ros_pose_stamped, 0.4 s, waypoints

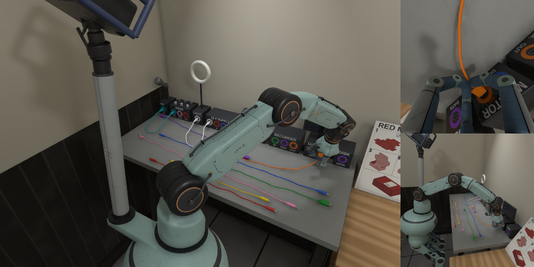R 592 -297 35, 22 16 -96, 93 26 26, 0, tips 0 -1 131, 9 8 132, -7 2 131. Base. Camera -439 -342 786, 70 46 -54, 52 -85 -4
pose: {position: {x: 0.5916, y: -0.2972, z: 0.0346}, orientation: {x: 0.592, y: 0.794, z: 0.132, w: 0.040}}
gripper: {position: 0.0000}
thumb: {thumb_x: 0.0000, thumb_y: -0.0014, thumb_z: 0.1314}
index: {index_x: 0.0095, index_y: 0.0077, index_z: 0.1320}
middle: {middle_x: -0.0071, middle_y: 0.0025, middle_z: 0.1313}
base: {forward: 0.0000, left: 0.0000, turn_left: 0.000}

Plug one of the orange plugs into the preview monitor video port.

pose: {position: {x: 0.5992, y: -0.2971, z: 0.0348}, orientation: {x: 0.593, y: 0.794, z: 0.131, w: 0.040}}
gripper: {position: 0.0118}
thumb: {thumb_x: 0.0000, thumb_y: 0.0146, thumb_z: 0.1173}
index: {index_x: -0.0122, index_y: -0.0069, index_z: 0.1118}
middle: {middle_x: 0.0116, middle_y: -0.0071, middle_z: 0.1121}
base: {forward: 0.0000, left: 0.0001, turn_left: 0.000}
